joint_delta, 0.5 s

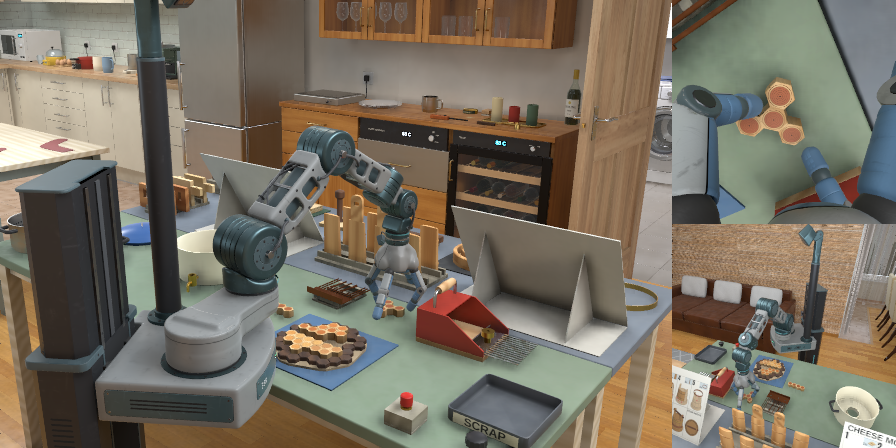R joints -69 20 44 87 0 49 69, 407 497 35, 0 0 -100, 94 -33 0, 62, tips 0 -41 157, 124 0 138, 0 40 157, -124 0 138. Torso joints 542. Base. Camera 416 -1137 765, -9 95 -31, 100 10 0

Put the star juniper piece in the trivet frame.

R500500511503500484501498t500502500i500500500m500498500r500500500 B500500500
